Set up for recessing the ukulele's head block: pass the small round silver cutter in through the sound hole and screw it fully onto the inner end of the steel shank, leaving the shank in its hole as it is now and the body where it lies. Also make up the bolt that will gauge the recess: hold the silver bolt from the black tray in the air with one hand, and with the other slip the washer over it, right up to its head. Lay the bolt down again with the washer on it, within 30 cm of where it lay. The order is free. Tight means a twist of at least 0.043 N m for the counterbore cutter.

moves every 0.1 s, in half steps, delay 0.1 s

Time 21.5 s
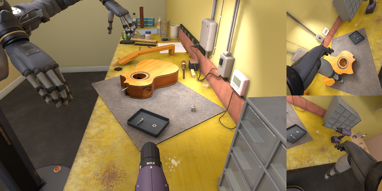C532 R440559349500600500585500447096t515488623i521606624m504606625r487607622l472604602e372510296 L471549463500600500415500553096t515512623i521394624m504394625r487393622l472396602e387518520

hold
Lm500502500
Li498500500m500519499r500511501l500502501
Li496500500m500544485r500542494l502524507
Li495500500m502555462r502563467l506554496
Lm502541456r503551448l507561468
Li498500500m502517469r502523457l505538455
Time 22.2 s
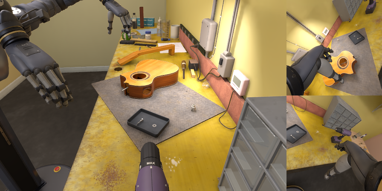C532 R440559349500600500585500447096t515488623i521606624m504606625r487607622l472604602e372510296 L471549463500600500415500553073t515512623i516395624m505452591r489457591l477450597e387518520

Ll501511465
Lm500501494l500500486
Lt500499500i500501500m500500496r500499495l500499494
L499510493501500498500t500491501i500509501
L497524481503502497500t500487501i500511501
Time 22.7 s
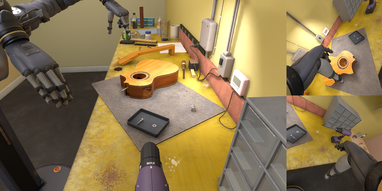C532 R440559349500600500585500447096t515488623i521606624m504606625r487607622l472604602e372510296 L471549463500600500415500553070t515511623i516396624m506456575r490460568l478461561e387518520

L499536473506504496500t500485501i500515501
L500542467507504494500t500487500i500514500
L499546464507502494500t500487500i500513500
L498546466506502496500t500486500i500512500
L497544468506504496500t500487500i500512500
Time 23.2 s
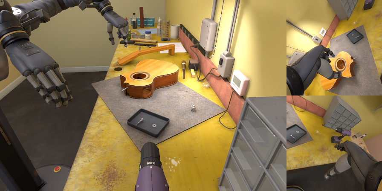C532 R440559349500600500585500447096t515488623i521606624m504606625r487607622l472604602e372510296 L471560455504600506417501555037t515490624i516418625m506456575r490460566l478461560e389517520

L500544467507504494500t500490500i500512500
L498544466509504495500t500491500i500512500
L498544466509502495500t500491500i500504500
L500546467507502494500t500497500i499505500
L498546466507504494500t500496500
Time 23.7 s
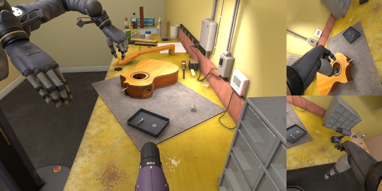C532 R440559349500600500585500447096t515488623i521606624m504606625r487607622l472604602e372510296 L470572446509599513418500558014t515474625i516433625m506456575r490460566l478461560e396519518

L497544468507504494500t500496499i500505499m500500499l501500499
L499544469507502494500t501485496i502515496m500500497r500500497l501500497
L499544469506502496500t500497499i501504499m500500499r500500499l500500499
L499546469506504496500t500492498i501508498m500500498r500500498l500500499
L500540476506504496500t499507502i498491502m500500502r500500502l500500501
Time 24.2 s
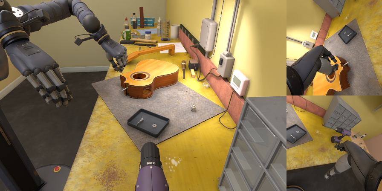C532 R440559349500600500585500447096t515488623i521606624m504606625r487607622l472604602e372510296 L470585437514597519420500560000t516465622i516444623m506456573r490460565l479461558e406524514

L498532484503502497500i499492502
L500526489502500496500
L501524494
L500526496503500499500
L501526498
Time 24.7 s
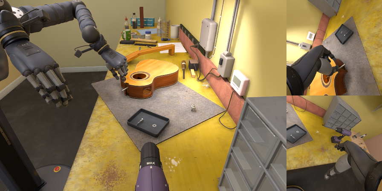C532 R440559349500600500585500447096t515488623i521606624m504606625r487607622l472604602e372510296 L470593434517596521421500561009t515471624i516436625m506456575r490460566l479461559e412528511

L502524501
L503524503
L503524503
L503522503
L501516503
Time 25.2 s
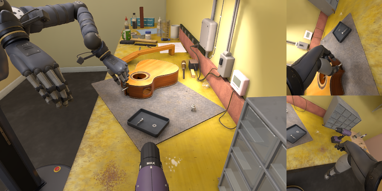C532 R440559349500600500585500447096t515488623i521606624m504606625r487607622l472604602e372510296 L471600434517596522421500561010t515471624i516436625m506456575r490460566l479461559e414530510

L500508500
hold
hold
L499500502t500499500i499500500
L499508502500502500500t500496499i500504499
L501516503t502483495i503516495m500500497r500500498l500500499
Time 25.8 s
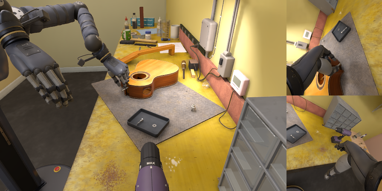C532 R440559349500600500585500447096t515488623i521606624m504606625r487607622l472604602e372510296 L471602434517596522421500561010t515471624i515436625m506456575r490460566l479461559e414530510

L501520503t501496499i501504499m500500499r500500499l501500500
L501520503t502486495i502513495m500500498r500500498l501500499
L501520503500502500500t499506503i498493503m500500502r500500501l500500501
L499518502t500497499i500503499m500501500r500500499l500500499
L500510500t499502501i499498501m500500497r500500497l500500497
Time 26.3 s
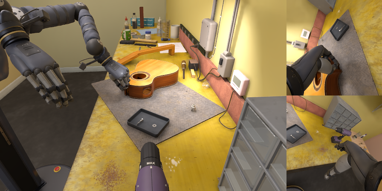C532 R440559349500600500585500447096t515488623i521606624m504606625r487607622l472604602e372510296 L472607435517596522422500562000t516459621i517447622m506456573r490460565l479461559e415531510

L500504500t500499500i500503500m500500497l501500497
Lt500499500i500501500m500500497r500500497l501499498
Li500502500m500500497r500499498l500499498
Lt501497499m500500497r500499498
Lt501497500m500500497r500499498l500499498
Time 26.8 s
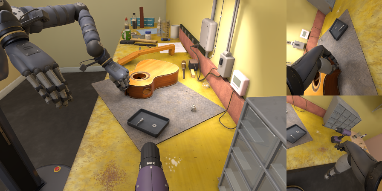C532 R440559349500600500585500447096t515488623i521606624m504606625r487607622l472604602e372510296 L472608435517596521422500562000t515461623i516445624m506456570r490460561l479460555e415531509

Lm500500497r500499498
Li501503499
Lt501497499r500499498l500500499
Li501504499
Lm500500499
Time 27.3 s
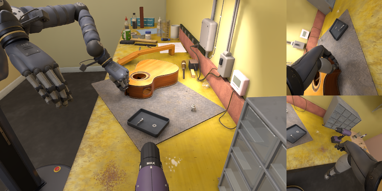C532 R440559349500600500585500447096t515488623i521606624m504606625r487607622l472604602e372510296 L472608435517596521422500562000t515461623i517445624m506456566r490458558l478459553e415531510

L498504499
L494506493497500503500
L489510486493498506500
L482510477488498512500
L475506467482500516500
L476500465480500515500t501498500i500501500
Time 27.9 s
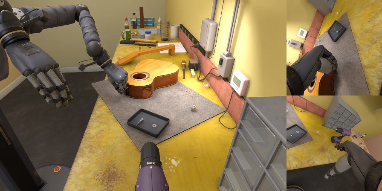C532 R440559349500600500585500447096t515488623i521606624m504606625r487607622l472604602e372510296 L469610432511598515421499562000t515460623i517447624m506456565r490458558l478459553e415532509

L474498466477500516500i500501500
L473498468477500516500t500502502i499498502m500500509r500502508l501502507
L484498482487500509500t500500501i500501501
Lt500498501i500503500
Lt500496500
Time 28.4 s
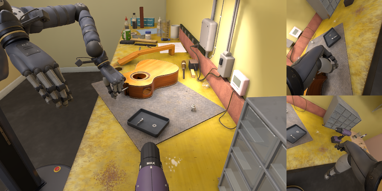C532 R440559349500600500585500447096t515488623i521606624m504606625r487607622l472604602e372510296 L462610424499600499421500562000t515461624i517447626m506456573r490460565l479461559e415532509

Lt500499500i500502500m500500501
L502498505503500497500t500501500i500499500
L508496512508500493500t500506500i499495500
L512494517510500492500t500509500i499490500
L514494517512500492500t500509500i498485501
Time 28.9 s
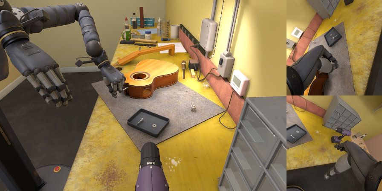C532 R440559349500600500585500447096t515488623i521606624m504606625r487607622l472604602e372510296 L464609426503600503421500562000t515463625i516447626m506456574r490460566l479461560e415532509

L514496517513500491500t500506500i499491499
L512496517513500491500
L512496517510500492500
L513498515510500492500
L512502517510500492500
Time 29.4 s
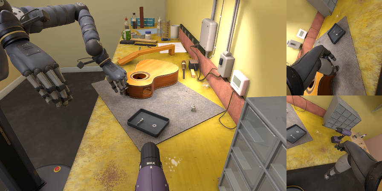C532 R440559349500600500585500447096t515488623i521606624m504606625r487607622l472604602e372510296 L468608431511598514421500562009t515471625i515436626m507456574r490460566l479461560e415531509

L510504516510500493500
L510504516507500494500
L509504513507500494500
L507502510
hold
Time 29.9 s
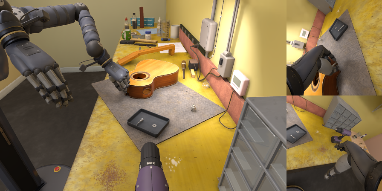C532 R440559349500600500585500447096t515488623i521606624m504606625r487607622l472604602e372510296 L471609435517596521421500562009t515471625i515436626m507456574r490460566l479461560e415532509

hold
L503500503
L506500505501502498500
L505500504
hold
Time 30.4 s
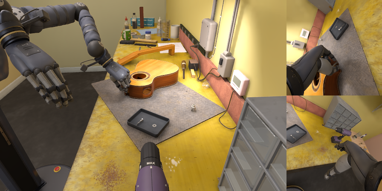C532 R440559349500600500585500447096t515488623i521606624m504606625r487607622l472604602e372510296 L472609436518596522422500562009t515471625i515436626m507456574r490460566l479461560e415531510

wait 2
Lt500494500i501506500
hold
Lt500494500i501506500
Lt500494500i500506500
Lt500495500i500506500
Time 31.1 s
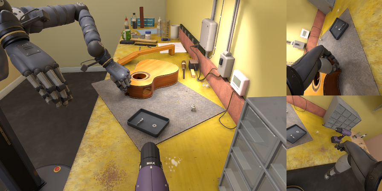C532 R440559349500600500585500447096t515488623i521606624m504606625r487607622l472604602e372510296 L472609436518596522422500562001t515465625i516442626m506456574r490460566l479461560e415531510

Lt500494500i501506500
Lt500496498i501504498
Lt501492497i502508497m500500497r500500497l500500498
Li501507497
Li500504498m500500497r500500497l501500497
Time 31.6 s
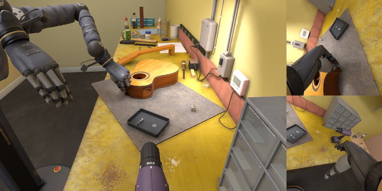C532 R440559349500600500585500447096t515488623i521606624m504606625r487607622l472604602e372510296 L472609436518596522422500562000t515464625i517448626m506456573r490460564l479461559e415531510

Li500503498m500500497r500500497l501499497
L495500496498500504500i501503498m500500497r500500497
L490502489495500506500
L481502478490498508500i501503498m500500497r500499497l500500498
L476500471483498512500
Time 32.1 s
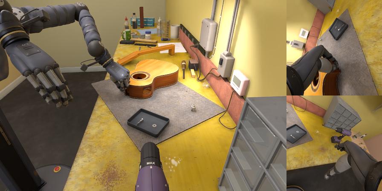C532 R440559349500600500585500447096t515488623i521606624m504606625r487607622l472604602e372510296 L471609435515597520422500562000t515464625i517448626m507456569r490460560l479460555e415531509

L473500468480500515500i500503498m500500497l500499498
L472498465479500517500
L472498465479500517500t502491497i500503498m500499498r499499499l500499499
L474500466480500515500
L478500470481500513500
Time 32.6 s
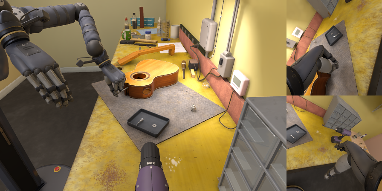C532 R440559349500600500585500447096t515488623i521606624m504606625r487607622l472604602e372510296 L464609426501600503421499562000t515464625i517448626m507456565r490459558l479459553e415532509

L482500477486500511500
L489500486492500507500
hold
hold
hold
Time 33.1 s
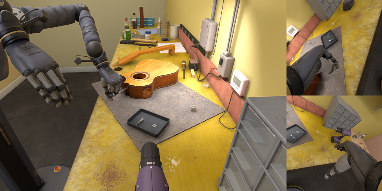C532 R440559349500600500585500447096t515488623i521606624m504606625r487607622l472604602e372510296 L460609420493599492421499562000t515464625i516448626m507455564r490458558l478459552e416532509

Lt501495499i500501500
Lt499500500i500499500
Lt500502500i500499500
Lt500503500i500498501
Lt500503500i499495501
Lt500507500i498486501m500501502r500500502l500500502
Lt500505499i498490499m500501505r500502503l500500503
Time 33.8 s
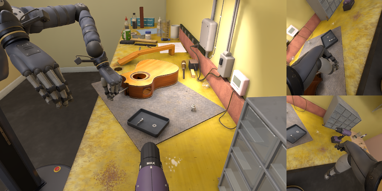C532 R440559349500600500585500447096t515488623i521606624m504606625r487607622l472604602e372510296 L460609420493599492421499562003t515468625i516445626m507455564r490458558l478459552e416532509

Lt500501499i499493499m500501503r500501506l500501503
Li500498499m500502504l500500503
Lm500501504r500500504l500500502
Lm500501504l500500502
Lr500500502
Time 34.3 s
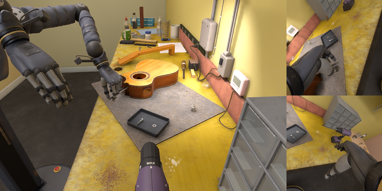C532 R440559349500600500585500447096t515488623i521606624m504606625r487607622l472604602e372510296 L460609420493599492421499562009t515470624i515436625m507457571r490460564l478459557e416532509

Li500501500m500499502
hold
Ll501501501
L500488500t501504500i500495500
L503468499498502499500
L521456492t500504500l500501501
L552454482
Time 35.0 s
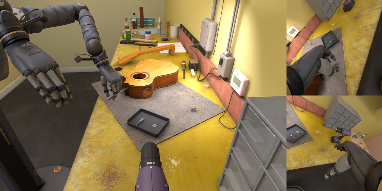C532 R440559349500600500585500447096t515488623i521606624m504606625r487607622l472604602e372510296 L460606420493599492422500562013t515473624i515433625m507456574r490460566l479461559e415531510

L579458476501500498500
L593464474503500497500
L597474475507500494500
L598486478514498489500
L598494483520498485500e552534442
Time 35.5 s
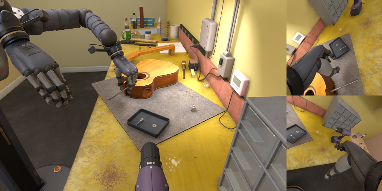C532 R440559349500600500585500447096t515488623i521606624m504606625r487607622l472604602e372510296 L481596414495600494422500563016t515475624i515432625m507456574r490460566l478461560e424539502

L599500485522498481500e553524436
L601506486524498480500
L602508487524498480500
L602508489525500478500
L600508488525500478500
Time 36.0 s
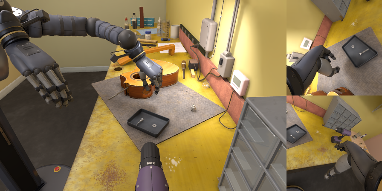C532 R440559349500600500585500447096t515488623i521606624m504606625r487607622l472604602e372510296 L509596411510598514421499561016t515475624i515432625m507456574r490460566l478461560e438547484

L600508488525498478500
L602508489525498478500
L597510489524500480500
L588512489522500481500
L574514492518498484500
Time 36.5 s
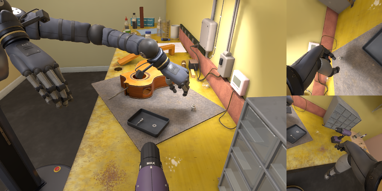C532 R440559349500600500585500447096t515488623i521606624m504606625r487607622l472604602e372510296 L537598408526590536421499561016t515475624i515432625m507456574r490460566l478461560e447550461

L553520493515500487500
L532528497509500491500
L517536501503500493500
L508540501
L502538501
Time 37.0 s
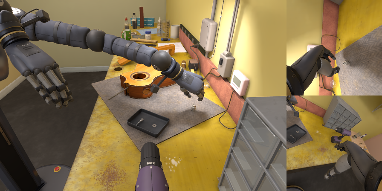C532 R440559349500600500585500447096t515488623i521606624m504606625r487607622l472604602e372510296 L550604406534583545420500560016t515475624i515432625m507456574r490460566l478461560e449552444

L500528500
hold
hold
hold
hold
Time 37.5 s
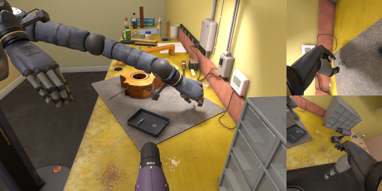C532 R440559349500600500585500447096t515488623i521606624m504606625r487607622l472604602e372510296 L550610406535582545420501560016t515475624i515432625m507456574r490460566l478461560e448555442

hold
L499510502502500501500
L501518503
L501522503
L501522503
L500520504
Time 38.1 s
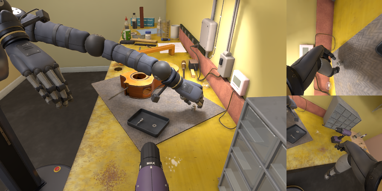C532 R440559349500600500585500447096t515488623i521606624m504606625r487607622l472604602e372510296 L550613407534582546420500560016t515475624i515432625m507456574r490460566l478461560e448556440

L499516502
L499510502
hold
hold
Lt500496500i500504500
Lt500495500i500505500
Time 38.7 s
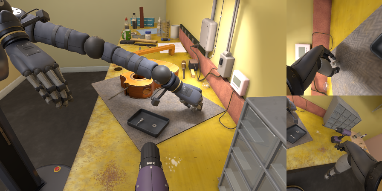C532 R440559349500600500585500447096t515488623i521606624m504606625r487607622l472604602e372510296 L550617407534582546420500560016t515475624i515432625m507456574r490460566l478461560e447558438

Li500505500
Lt500496500i500505500
Lt500497500i500505500
Lt500497500i500506500
Li500504499
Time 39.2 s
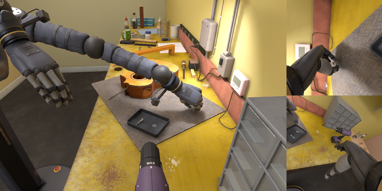C532 R440559349500600500585500447096t515488623i521606624m504606625r487607622l472604602e372510296 L550617408534582546420500560007t515469624i515438626m507456574r490460566l478461560e447558438

Lt500494498i501507497m500500498r500500498l501499498
Lt501493497m500500497r500500497
Lt500490498i501508498m500500497l501499497
Lm500500497r500500497
Lt500492498m500500497r500500497l500500498
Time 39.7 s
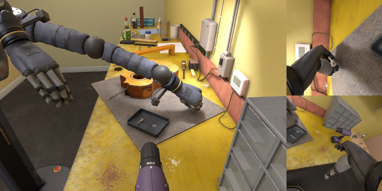C532 R440559349500600500585500447096t515488623i521606624m504606625r487607622l472604602e372510296 L550617408534582546420500560006t515469624i516440625m507456571r490460563l479460557e447558438

Lt501492498m500500497l500500498
L500498500m500500497r500500497l500500498
L498482499503498499500
L493466501503494499500m500500497r500499498l500499498e504484521
L475472506500486500500e503486537
